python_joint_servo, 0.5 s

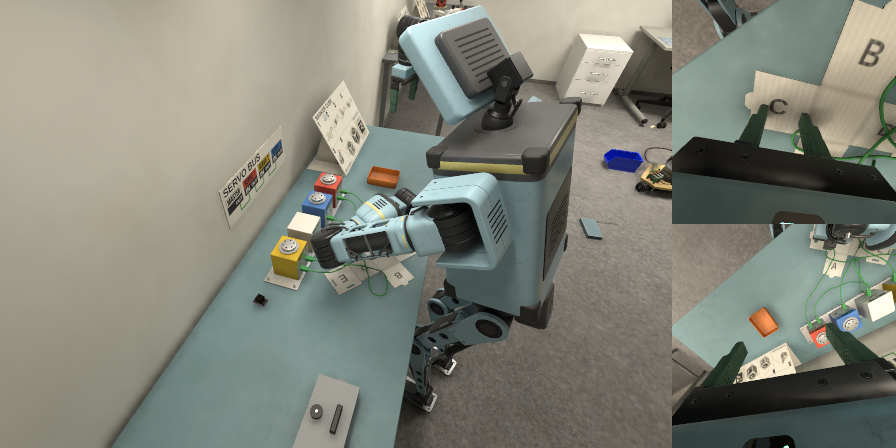R joints 127 33 -69 102 -67 115 -103, 405 -150 438, 0 0 -100, 0 100 0, 110. L joints 77 21 -98 126 54 -93 86, 245 42 14, 0 1 -100, 35 93 0, 44. Torso joints 463. Base. Camera -89 833 914, 45 -57 -69, -79 -62 0
right.servo_j([2.221, 0.579, -1.206, 1.788, -1.163, 2.013, -1.790])
right.gripper.move(0.110)
left.servo_j([1.341, 0.363, -1.718, 2.204, 0.945, -1.620, 1.504])
left.gripper.move(0.044)
torso.move(0.463)
base.move(0.000, 0.000, 0.000)

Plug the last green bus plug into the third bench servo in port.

left.servo_j([1.331, 0.310, -1.715, 2.167, 0.943, -1.633, 1.518])
